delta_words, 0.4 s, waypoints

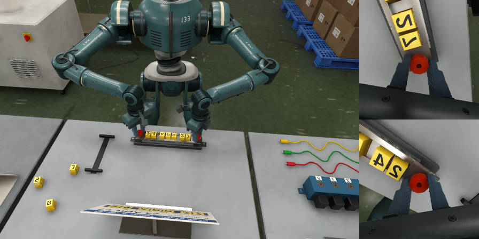R -162 766 684, 0 100 0, -73 0 -69, 28. L 90 767 665, 0 100 1, 56 -1 83, 28. Base. Camera 822, 1 71 71, 100 -2 0

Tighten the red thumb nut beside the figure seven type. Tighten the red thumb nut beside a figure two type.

R right 0 cw 51 tipright 1 close 4 L right 1 tipnear 1 cw 50 close 4 B501500500
